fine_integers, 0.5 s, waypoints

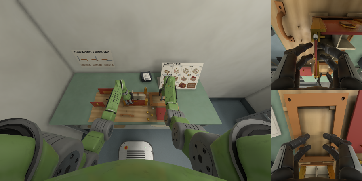R 566 -268 65, -1 0 -100, -100 0 1, 34, tips 19 -25 146, 18 25 147, -18 25 146, -18 -25 146. L 504 46 107, 0 -27 -96, 100 -2 0, 20, tips 18 17 147, 18 -19 146, -18 -18 146, -18 17 146. Base. Head 0 56. Camera 105 -1 873, 56 0 -83, 0 -100 0
56552,-26779,6498,22235,-22162,-125,3410,1850,-2530,14623,1842,2480,14656,-1842,2497,14617,-1842,-2499,14618,50377,4634,10687,20893,20549,-2857,2021,1843,1689,14654,1842,-1932,14624,-1842,-1815,14639,-1842,1695,14623,0,0,0,8,9775

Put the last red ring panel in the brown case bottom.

56560,-26768,6490,22233,-22161,-125,3413,1850,-2516,14620,1842,2574,14648,-1842,2498,14582,-1842,-2500,14583,50397,4649,12150,20893,20549,-2858,1867,1843,1725,14652,1842,-1730,14636,-1842,-1750,14646,-1842,1767,14647,-12,-2,-1,34,9776
